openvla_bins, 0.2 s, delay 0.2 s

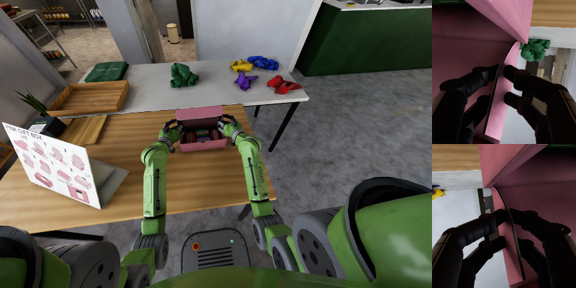R 35 -132 770, -42 -57 71, -91 28 -30, 0, tips 19 -3 145, 18 9 146, -18 9 147, -18 -4 145. L -195 -105 747, 17 -63 76, -98 -8 15, 0, tips 19 5 145, 18 -7 146, -18 -6 147, -18 7 145. Base. Camera 1475, 0 -59 -80

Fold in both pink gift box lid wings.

128 128 128 129 128 128 0 128 128 128 128 128 128 128 128 128 128 128 128 128 128 128 129 128 128 0 128 128 128 128 128 128 128 128 128 128 128 128 128 128 128
